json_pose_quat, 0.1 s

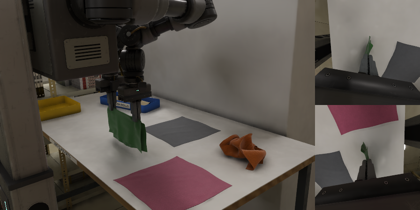R 285 -8 150, 0 0 -100, -100 3 0, 2. L 290 172 150, 0 0 -100, 100 -3 0, 2. Base. Camera -288 -893 514, 58 76 -29, 79 -61 -4
{"right": {"position": [0.285, -0.008, 0.150], "rotation": [0.000, 0.696, -0.718, 0.000], "gripper": 0.002}, "left": {"position": [0.290, 0.172, 0.150], "rotation": [0.002, -0.719, -0.695, 0.000], "gripper": 0.002}, "base": [0.000, 0.000, 0.000]}

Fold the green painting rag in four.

{"right": {"gripper": 0.003}, "left": {"gripper": 0.003}}
